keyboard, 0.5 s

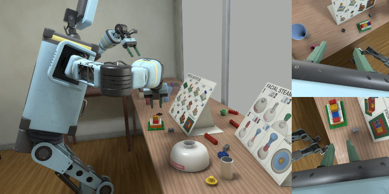R 32 304 1056, 1 88 47, 100 -1 -1, 31. L -76 74 1558, 43 86 -28, -55 0 -83, 71. Base. Camera 478, -2 24 97, 100 7 0

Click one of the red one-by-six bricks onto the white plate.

B 59 -54 0.2
